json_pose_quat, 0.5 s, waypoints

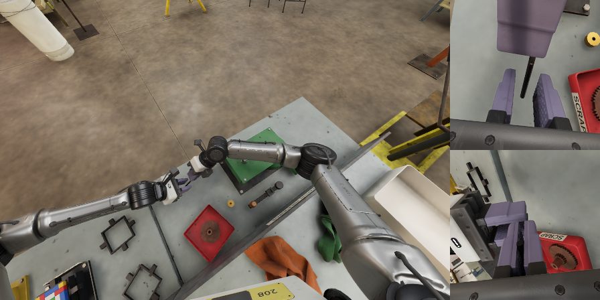R 410 89 154, -24 66 -71, 24 -67 -71, 4. L 384 128 122, 24 -67 -71, -94 -34 0, 24. Base. Camera 220 -11 753, 42 -8 -90, -18 -98 0
{"right": {"position": [0.410, 0.089, 0.154], "rotation": [0.376, -0.910, -0.160, 0.066], "gripper": 0.004}, "left": {"position": [0.384, 0.128, 0.122], "rotation": [0.220, 0.756, -0.531, 0.314], "gripper": 0.024}, "base": [0.000, 0.000, 0.000]}

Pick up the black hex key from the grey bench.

{"right": {"position": [0.409, 0.086, 0.155], "rotation": [0.371, -0.912, -0.161, 0.063], "gripper": 0.000}, "left": {"position": [0.374, 0.155, 0.151]}}
